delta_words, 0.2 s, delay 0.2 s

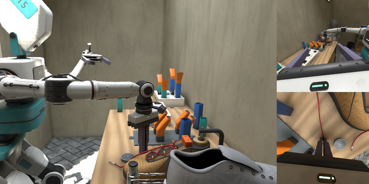R 24 418 760, 0 100 0, -74 0 -68, 5. L -257 108 1340, 49 15 -86, -86 -7 -50, 128. Base. Camera 431, 0 22 98, 100 -1 0

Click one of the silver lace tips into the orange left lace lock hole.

R right 0 tipaway 0 close 4 L right 0 B500500500
